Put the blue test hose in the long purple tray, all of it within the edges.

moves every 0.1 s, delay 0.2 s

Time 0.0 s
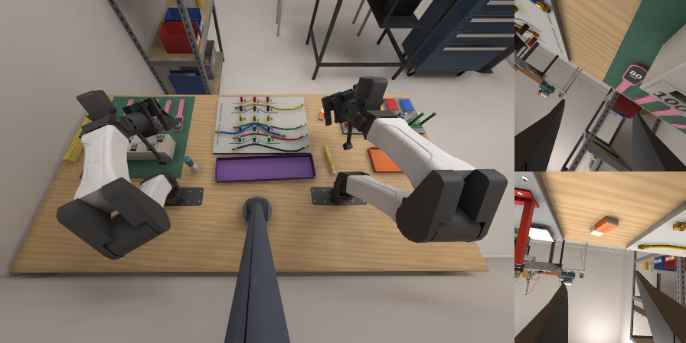C567 R574629366492553585405521479075 L419626347522554582408539499075

hold
R497499500499498500500
R492498501499495499500
R484495502498491498500
R475492502496485498500
R469490502495481498500
R466491502495480497500
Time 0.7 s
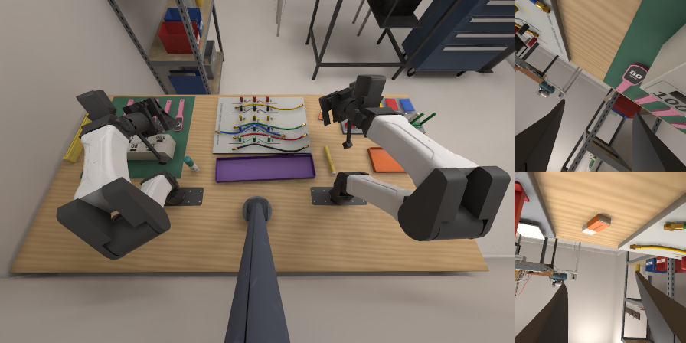C567 R570628366486555582407522470075 L419626347522554582408539499075

R464493501495480497500
R464494501494480496500
R465495501494479496500
R466496502494479496500
R465498501495479496500
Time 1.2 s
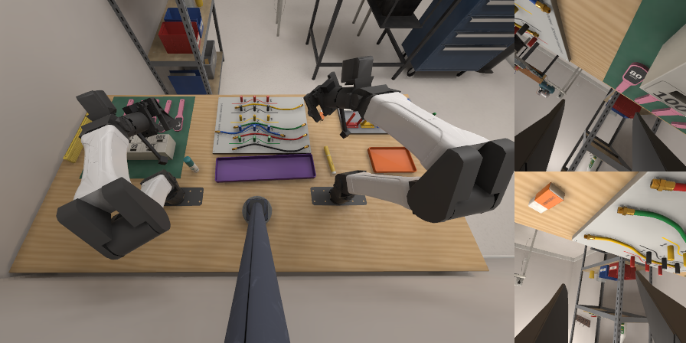C567 R553624367463563568424522439075 L419626347522554582408539499075

R464499500495479496488
R463501499494479496500
R463502499494479496480
R463503499494479497500
R462505499494479497489
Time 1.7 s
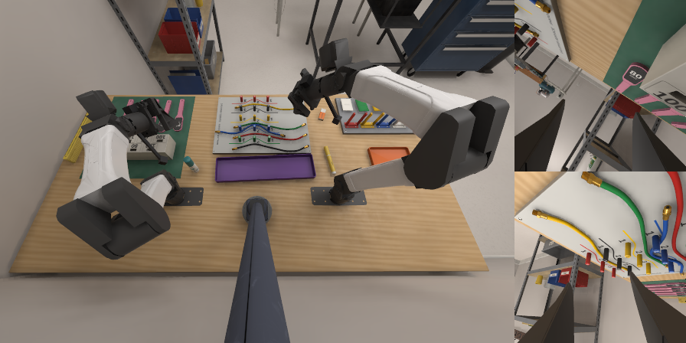C567 R536624367448572546452519415054 L419626347522554582408539499075

R463506500494480497500
R464507500494479496490
R467507500494479496500
R469508499494479496489
R470509498494479496500
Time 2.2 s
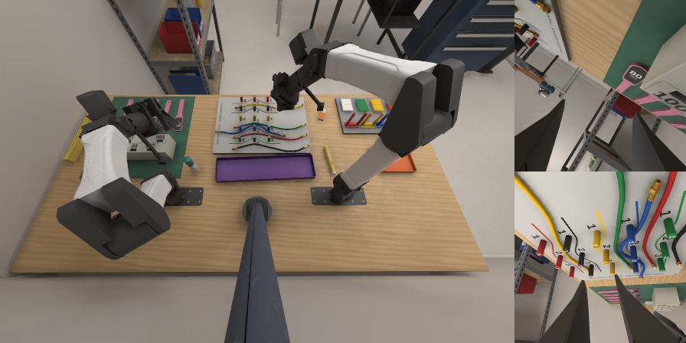C567 R518626368440578519486513402032 L419626347522554582408539499075

R472510498495479495500
R474512497495480496500
R475514496495480496500
R478516494496484497500
R481516494497489498500
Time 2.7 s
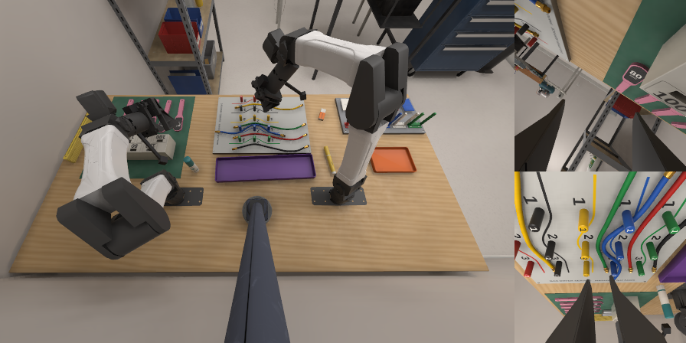C567 R504631367444583492521504402021 L419626347522554582408539499075

R488512494498494499500
hold
hold
R498501500499499500500
hold
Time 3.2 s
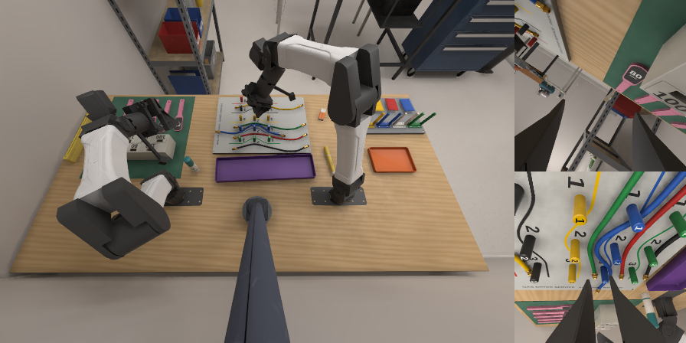C567 R498636365448584482534501406021 L419626347522554582408539499075

hold
R499501499
R495503496
R491506493499501500500
R484511489498503501500
R480515487498503501500
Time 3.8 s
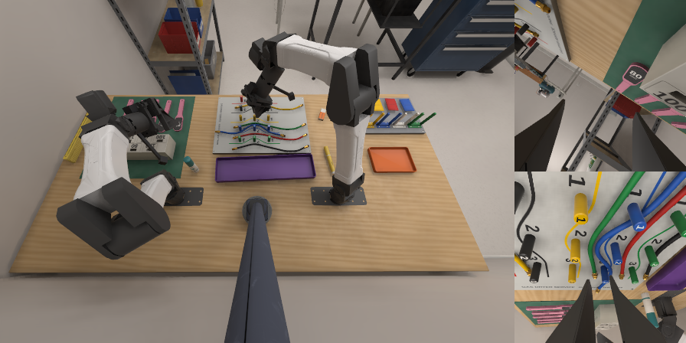C567 R497636365448583481534500406021 L419626347522554582408539499075

R479518487498503501500
R483519490
R488520494499501500500
R492520496
R495518497
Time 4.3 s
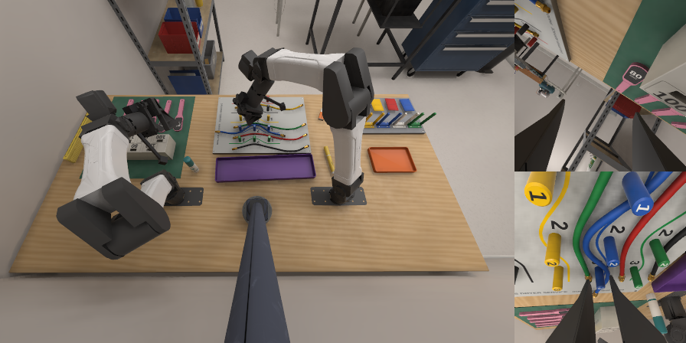C567 R488643360446582482530499405021 L419626347522554582408539499075

R496515497
R497510497
hold
hold
hold
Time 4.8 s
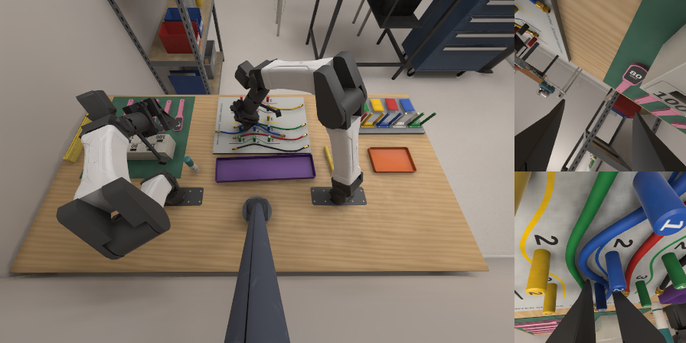C567 R485650359446582481530498405021 L419626347522554582408539499075

R501503500500501500479
hold
hold
hold
R500499500
R500494500
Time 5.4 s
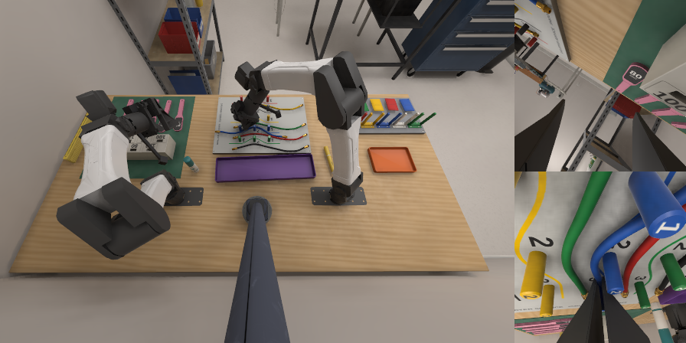C567 R485650358445582481529498404005 L419626347522554582408539499075

R501484501
R501471502
R502459501504500502500
R507449500506500504500
R513443498507499506500
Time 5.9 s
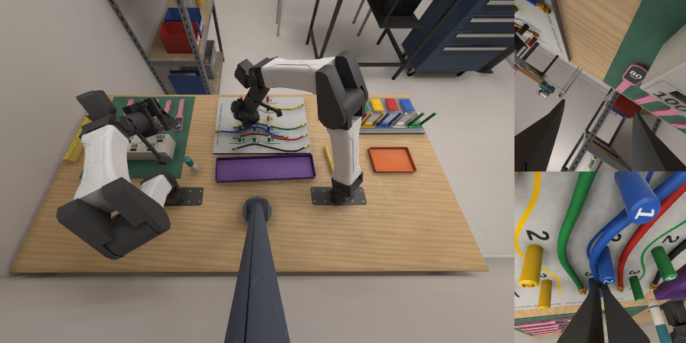C567 R487646358447582480529496404005 L419626347522554582408539499075

R517441498508500506500
R520443497508500505500
R520445495508500504500
R521447491508500504500
R523449485507499504500
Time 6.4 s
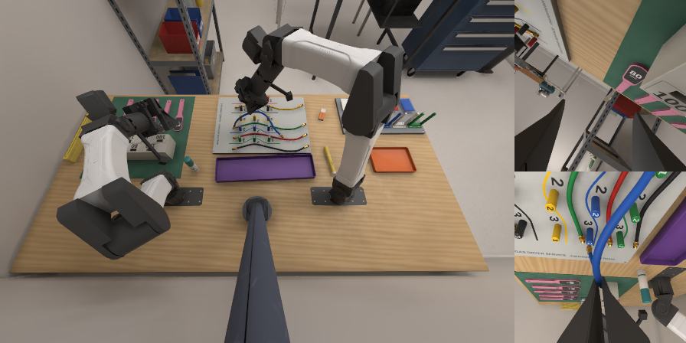C567 R493620357440580489529509405005 L419626347522554582408539499075

R525460475506497503500
R527478464504495502500
R529495456502494500500
R528507450500493498500
R525512449499492498500
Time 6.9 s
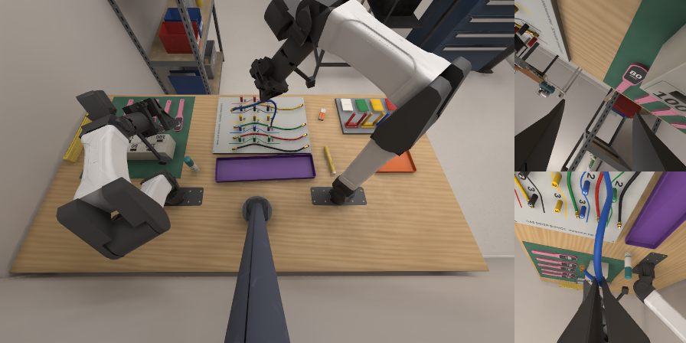C567 R504600347437577494532520407005 L419626347522554582408539499075

R525513451498493498500
R523511456499493498500
R520510461499494499500
R515508470499495499500
R511506479500497499500
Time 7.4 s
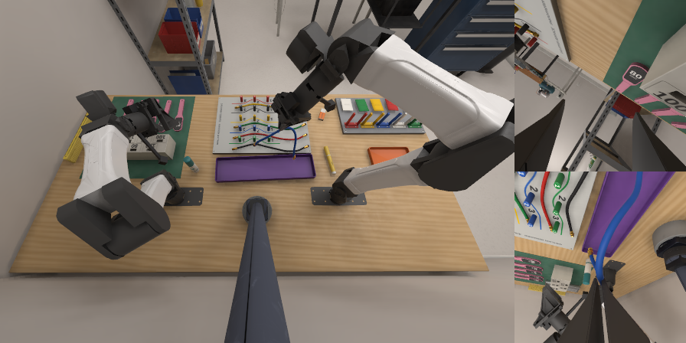C567 R517605323441579486544517412005 L419626347522554582408539499075

R506504487500498499500
R504502493
hold
hold
hold
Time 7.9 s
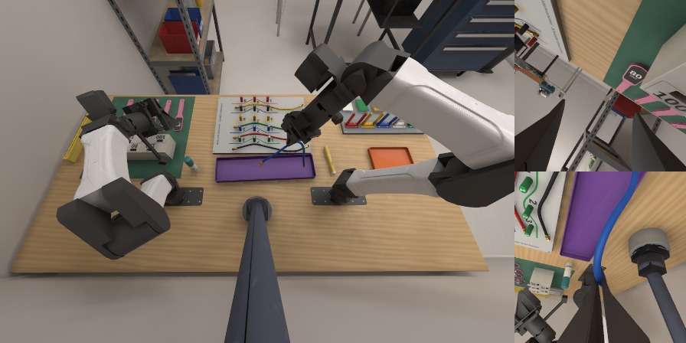C567 R522608314443580482548515414005 L419626347522554582408539499075

hold
hold
hold
hold
hold
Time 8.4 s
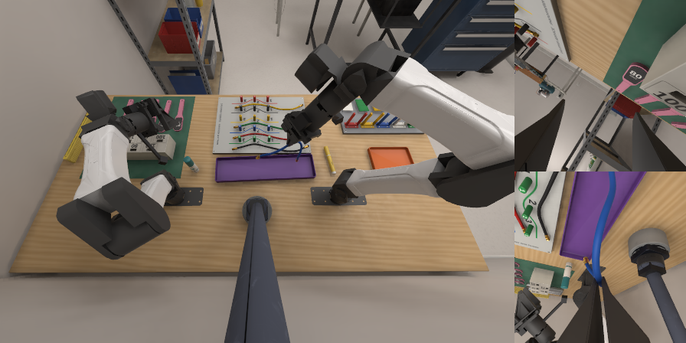C567 R522608314443580482548515414005 L419626347522554582408539499075

hold
hold
hold
hold
hold
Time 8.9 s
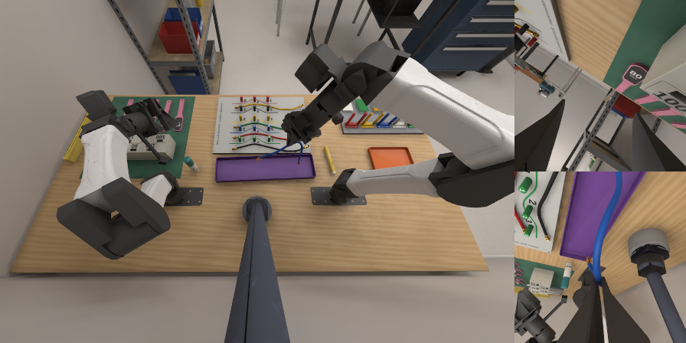C567 R522608314443580482548515414005 L419626347522554582408539499075

hold
hold
hold
hold
hold
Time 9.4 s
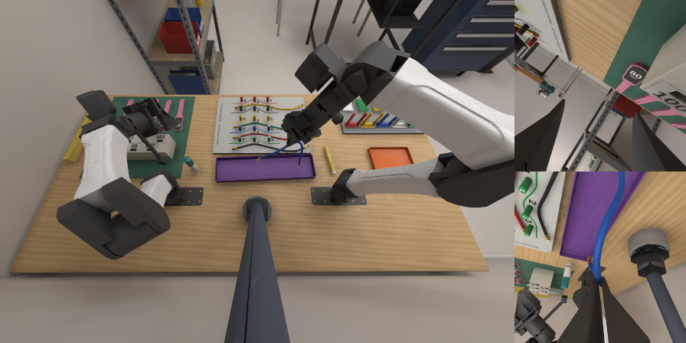C567 R522608314443580482548515414005 L419626347522554582408539499075

R498506500499499500500
R494514500498499499500
R487524500497499498500
R481531502496500497500
R473537502495500496500
R468538500495500496500
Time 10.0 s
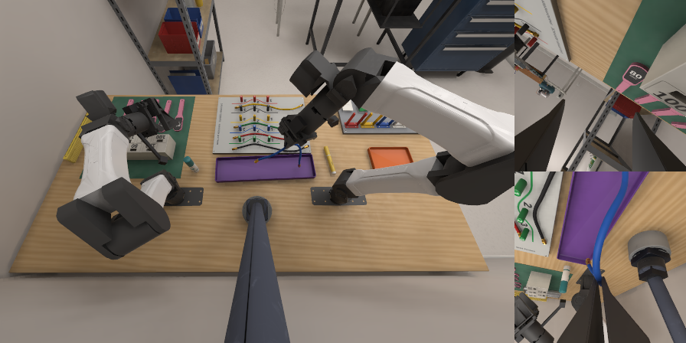C567 R519614314444581479549512414005 L419626347522554582408539499075

R467539498495500496500
R471540498495500496500
R477542498496500496500
R484542499497500496500
R492538499
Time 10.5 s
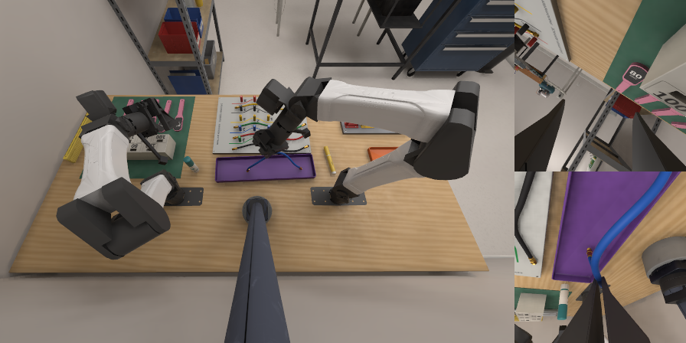C567 R504633314449582473550502413005 L419626347522554582408539499075

R496532499499500498500
R498526499
R499520500
R500512500
hold
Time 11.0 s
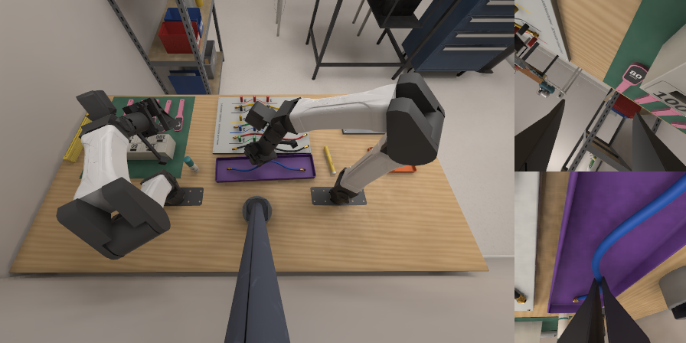C567 R500648314452583471550498413005 L419626347522554582408539499075

hold
hold
hold
hold
R501502500499500500513
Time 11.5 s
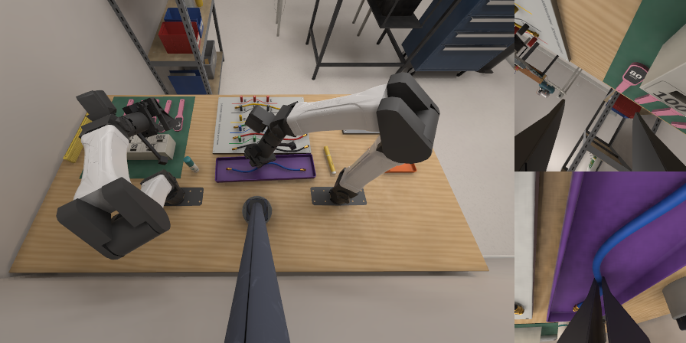C567 R500650314452583471550498413005 L419626347522554582408539499075

hold
hold
R500501499
hold
R503496502
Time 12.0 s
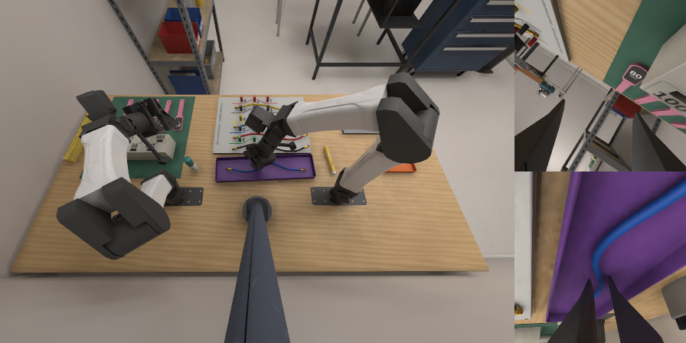C567 R500650314452582471550498413018 L419626347522554582408539499075

R506489503500500499509
R509477503
R512467505500500501509
R515458506
R517455507500500501506
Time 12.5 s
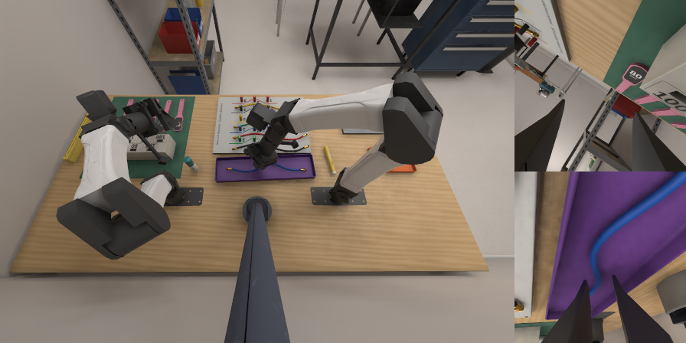C567 R502647314453583470550497413027 L419626347522554582408539499075

R517457506
R516463506500500500503
R513471504
R508479503
R504487501
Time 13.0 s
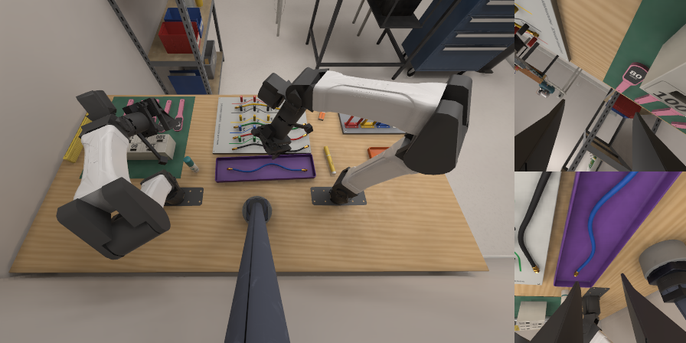C567 R510627318453583470550497413045 L419626347522554582408539499075

hold
hold
hold
hold
hold
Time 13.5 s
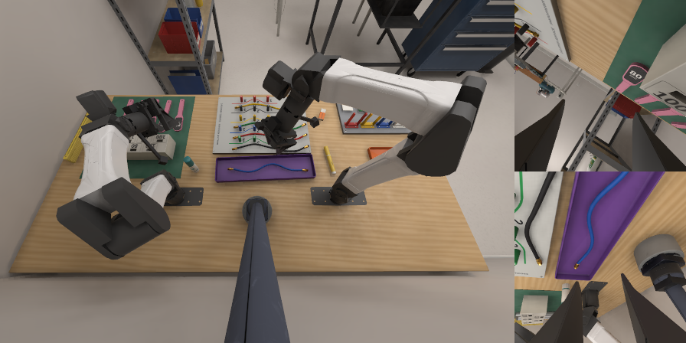C567 R512622318453583470550497413045 L419626347522554582408539499075

hold
hold
hold
hold
hold
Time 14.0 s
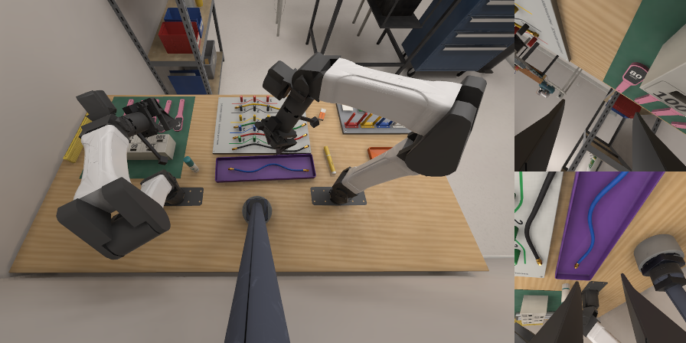C567 R512622318453583470550497413045 L419626347522554582408539499075

hold
hold
hold
hold
hold
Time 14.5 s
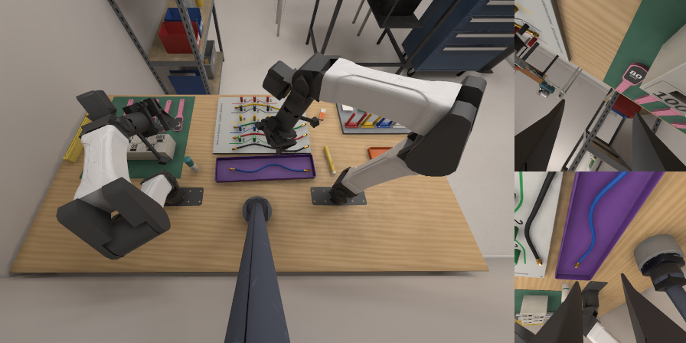C567 R512622318453583470550497413045 L419626347522554582408539499075

hold
hold
hold
hold
hold
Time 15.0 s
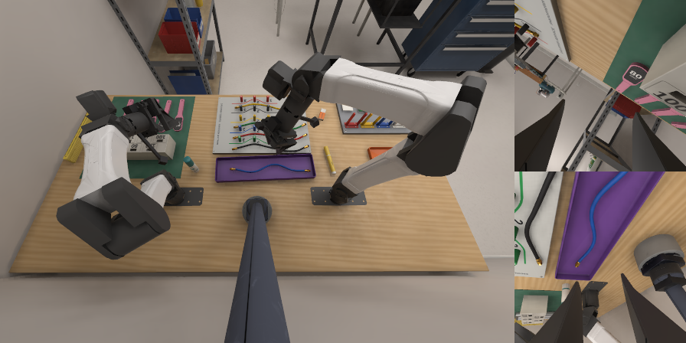C567 R512622318453583470550497413045 L419626347522554582408539499075

hold
hold
hold
hold
hold
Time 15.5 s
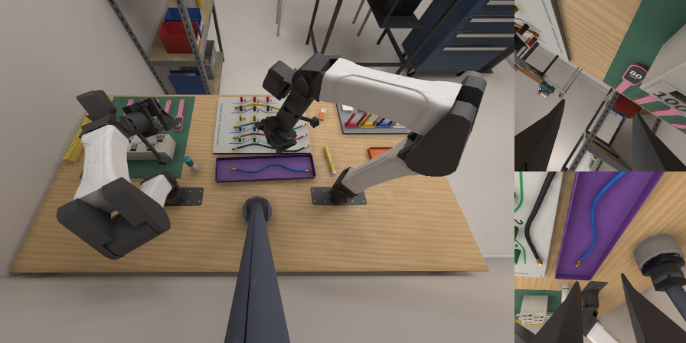C567 R512622318453583470550497413045 L419626347522554582408539499075

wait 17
R500498500
done
